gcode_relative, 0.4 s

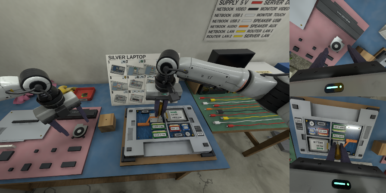R 446 -68 925, 0 1 -100, -2 100 1, 17. L 403 318 890, 0 0 -100, 75 -67 0, 82. Base. Head 0 45. Camera 150 0 1335, 71 0 -71, 0 -100 0

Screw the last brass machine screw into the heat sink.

T1 G91 G1 X2.0 Y1.0 Z0.0 A0.0 B0.0 C-51.0 S0.0
